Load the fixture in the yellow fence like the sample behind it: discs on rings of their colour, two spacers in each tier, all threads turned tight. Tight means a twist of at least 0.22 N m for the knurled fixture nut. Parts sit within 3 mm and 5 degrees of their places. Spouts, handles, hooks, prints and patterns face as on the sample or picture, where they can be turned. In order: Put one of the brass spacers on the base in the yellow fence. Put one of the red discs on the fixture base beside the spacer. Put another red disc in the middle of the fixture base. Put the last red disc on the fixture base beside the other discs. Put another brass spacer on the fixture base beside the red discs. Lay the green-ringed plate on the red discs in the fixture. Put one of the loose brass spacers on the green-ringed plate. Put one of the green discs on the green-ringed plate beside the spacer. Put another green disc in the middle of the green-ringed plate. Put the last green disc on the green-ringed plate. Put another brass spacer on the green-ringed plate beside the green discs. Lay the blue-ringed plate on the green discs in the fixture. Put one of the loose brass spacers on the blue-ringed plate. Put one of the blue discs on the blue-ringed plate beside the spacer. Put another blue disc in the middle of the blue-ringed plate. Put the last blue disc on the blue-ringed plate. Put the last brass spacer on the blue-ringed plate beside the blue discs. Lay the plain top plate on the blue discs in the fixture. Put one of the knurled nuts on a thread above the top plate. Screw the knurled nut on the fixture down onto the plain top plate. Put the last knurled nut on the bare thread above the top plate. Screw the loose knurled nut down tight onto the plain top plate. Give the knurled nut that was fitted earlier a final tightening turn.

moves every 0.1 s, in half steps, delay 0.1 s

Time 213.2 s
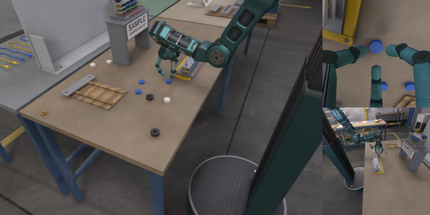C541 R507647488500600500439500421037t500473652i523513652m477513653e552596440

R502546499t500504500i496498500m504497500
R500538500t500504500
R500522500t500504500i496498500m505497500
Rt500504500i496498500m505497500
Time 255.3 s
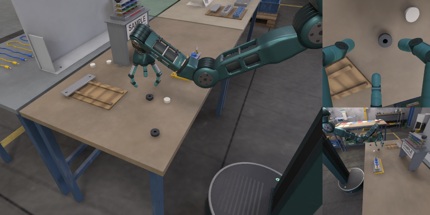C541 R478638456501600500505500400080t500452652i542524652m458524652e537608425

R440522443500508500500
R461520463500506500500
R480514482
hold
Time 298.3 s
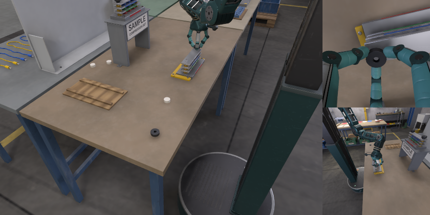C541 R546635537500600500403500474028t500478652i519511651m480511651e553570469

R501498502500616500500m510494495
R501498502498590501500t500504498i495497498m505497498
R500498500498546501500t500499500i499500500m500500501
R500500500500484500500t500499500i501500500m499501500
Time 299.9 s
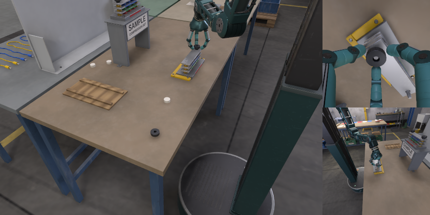C541 R546635537500600500502500400038t500473652i524514652m477514652e561576455

R501502497500556500500t500504500i497498500m503498500
R499502498498592501500t500505499i494496498m506496498
R498500501500610500500t500512495i484491492m516491492
R498500501499616498500t500517492i479488488m521488488
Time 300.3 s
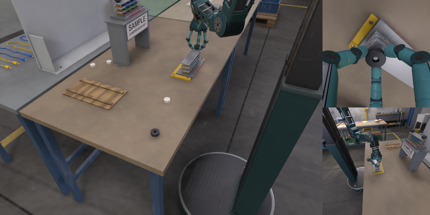C541 R546635537500600500462500408030t500476652i520511652m480512652e560576457

R501498502500618500500t500515493i483490491m518489490
R501498502500618500500t500514494i484491492m517490491
R501498502500618500500t500513494i485491492
R501496502500618500500m516490492
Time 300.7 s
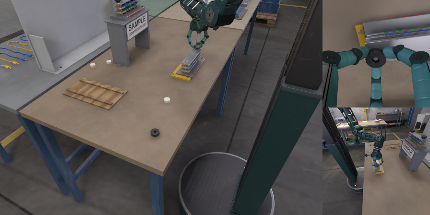C541 R546636537500600500406500466027t500478651i519511651m481511651e553571467

R501496502500618500500
R501496502500604500500t500508496i490494495m511494495
R501498502500562500500t500502499i497498499m503498499
R502498499498512501500t500499500i501500500m499500500
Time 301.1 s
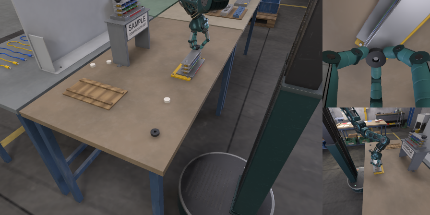C541 R546636537500600501408500540028t500477651i519511651m481511651e550561482

R502498499498450501500t500499500m499501500
R500500500501406502500t500498500i501501500m498501500
R499500498501386502500t500498500i501501500m498501500
R499500498500382500500t500495500i504502500m496503500
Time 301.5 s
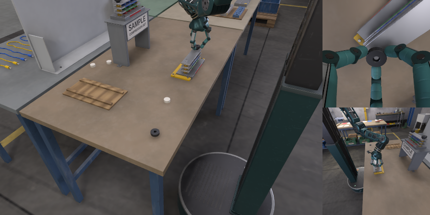C541 R546635537500600500400500501033t500475652i521512652m479512652e550564478

R500500500502382499500i505503500m495503500
R500502500502382499500t500498501i503501501m498501501
R501500497500382500500m499500501
R501500497500384500500
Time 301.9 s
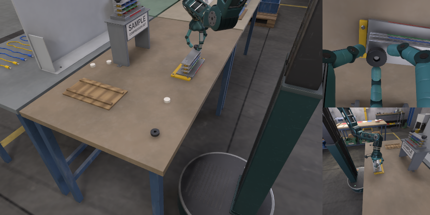C541 R546635537500600500432500426042t500471652i525515652m475515652e555573464

R502500499502388499500
R503500501502400499500t500503500i498499500m502499500
R503498501502436499500t500505500i496497500m504497500
R501500502500472500500t500505500
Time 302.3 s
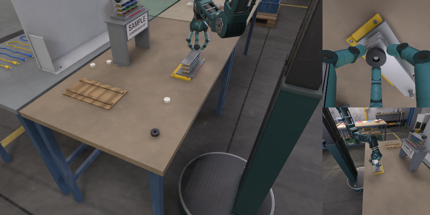C541 R546635537500600500500500400039t500473653i524514653m476514652e561576455

Rt500502500i498499500m502499500
Rt500506498i493496497m507496497
Rt500510496i488493494m512493494
Rt500512495i485492493m514492493
R502498499500508500500t500510496i487493494m513493494
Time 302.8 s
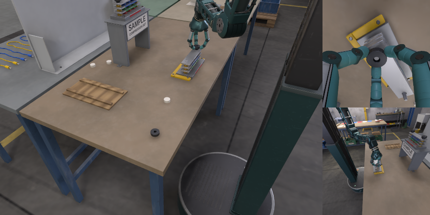C541 R546635537500600500506500400029t500478652i520512652m480512652e562577455

R501498497500542500500i488493495m512493495
R499500498500580500500
R499500498500604500500t500509496i489494495
R499498498500614500500m511494495
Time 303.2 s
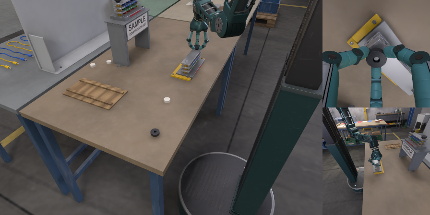C541 R546635537500600500478500402028t500478652i519511652m480511652e560576456

R499500498500618500500i490494495
R500500500500620500500t500508497i490494496
R498498501500618500500
R498498501500618500500
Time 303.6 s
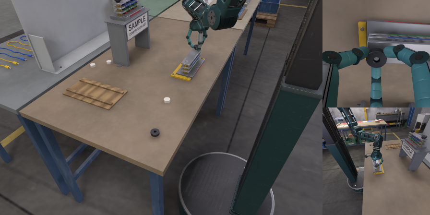C541 R546636537499600500414500449028t500478652i519511652m480511652e554571466

R498498501500618500500m510494496
R500498500498614501500t500507497i492495496m508495496
R500498500498580501500t500503499i496498499m504498499
Rt500499500i501500500m500500499
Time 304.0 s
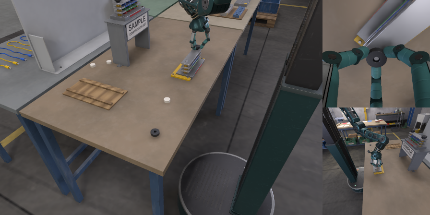C541 R546636537500600501404500529028t500478652i520511652m480511652e550562481

R498500501500472500500m499501500
R498500501500420500500t500498500i501501500m498501500
R500500500500390500500t500498500i502501500m498501500
R500500500502382499500t500496500i504502500m496502500
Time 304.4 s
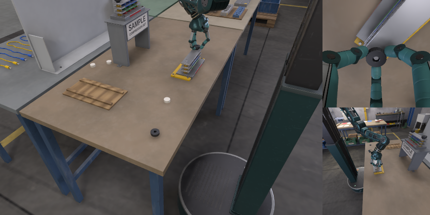C541 R546635537500600500402500519032t500476652i521512652m479512652e550562480

R502500499502382499500t500494500i505503500m495503500
R501500497500384500500t500498500i501501500m499501501
R501500497500384500500t500499500i501501500m499501501
R501500497502384499500
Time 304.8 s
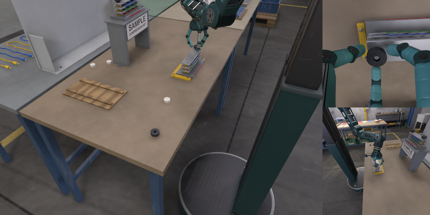C541 R546635537500600500420499440042t500470652i525515652m475515652e555572465

R502500499502386499500
R502500499502390499500m501499500
R501500502502418499500t500505500i496498500m505497500
R503500501502460499500
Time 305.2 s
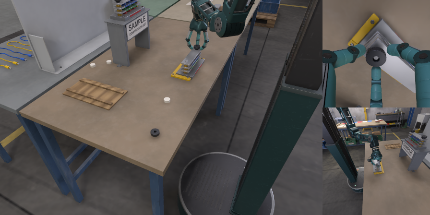C541 R546635537500600500487500401041t500471652i525515652m475514653e560576456

R501500502500512500500t500505500i496498500
R499502498498562501500t500501500i499499500m502499499
R499502498498594501500t500504498i494497497m507496496
R500500500500610500500t500508496i490494495m511493494
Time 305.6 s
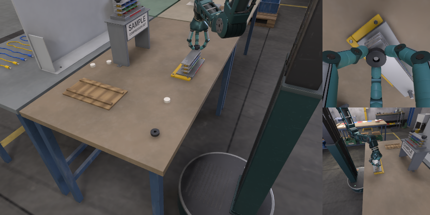C541 R546635537500600500486500401033t500475653i522512652m479512653e560576456

R501500502500616500500t500510496i488493495m513493495
R501498502502618499500t500512495i487492494m515491493
R501498502500618500500t500515494i484491492m518489491
R501498502500616500500t500514494
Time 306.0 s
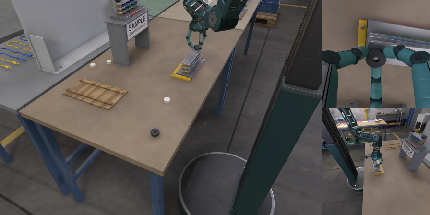C541 R546636537499600500419500441028t500477652i519511651m481511652e555572464

R501498502500616500500t500513494i486492492m517490491
R501498502500618500500t500512495i486492493m515491492
R502498499498602501500t500507497i492495496m509494496
R502498499498558501500t500501500i498499500m502499500
